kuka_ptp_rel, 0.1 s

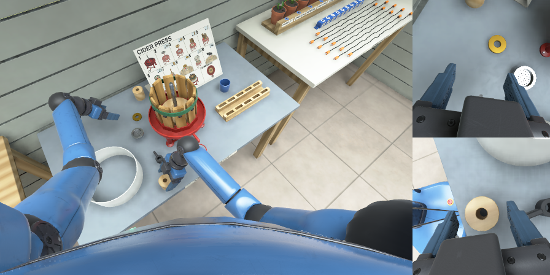R joints -40 9 86 30 -86 -74, 346 154 70, -21 47 -86, 91 41 0, 76. L joints 30 33 58 29 -78 -68, 649 422 120, 42 -30 -85, -58 -82 0, 76. Torso joints 682. Base. Camera 96 -2 869, 48 -2 -88, -3 -100 0

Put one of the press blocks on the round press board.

R: PTP_REL {A1 -0.09, A2 -0.03, A3 -0.07, A4 -0.01, A5 0.13, A6 0.03}
L: PTP_REL {A1 0.00, A2 -0.02, A3 0.05, A4 0.00, A5 -0.02, A6 0.01}
